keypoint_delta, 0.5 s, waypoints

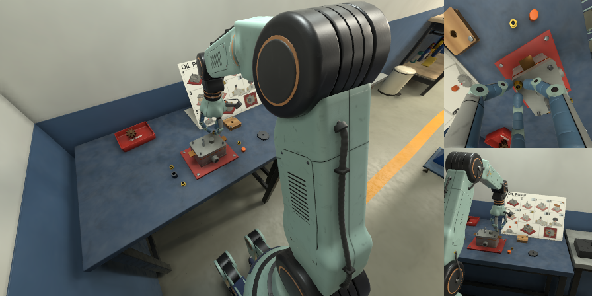R -32 451 490, -1 100 0, -46 0 -89, 20, tips 0 -18 147, 16 9 146, -15 9 146. Camera 554, 0 76 65, 100 0 0

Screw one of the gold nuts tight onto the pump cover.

R500509500484499500517500500t500500500i500500500m500500500
